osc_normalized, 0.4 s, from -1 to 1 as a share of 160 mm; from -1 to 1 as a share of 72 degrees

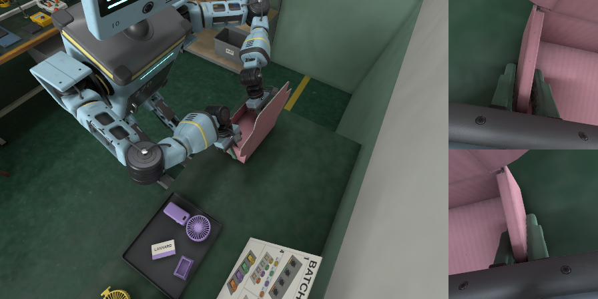R 534 -17 802, 46 -3 -88, -8 -100 0, 10. L 543 220 804, 50 -5 -87, -9 -100 0, 20. Base. Camera 723 -426 1596, -26 44 -86, 84 55 2

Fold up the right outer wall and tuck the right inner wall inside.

[-0.027, -0.006, 0.034, -0.002, -0.026, 0.003, 0.46, 0.028, -0.006, 0.036, -0.002, -0.008, 0.000, 0.46, 0.000, 0.000, 0.000]
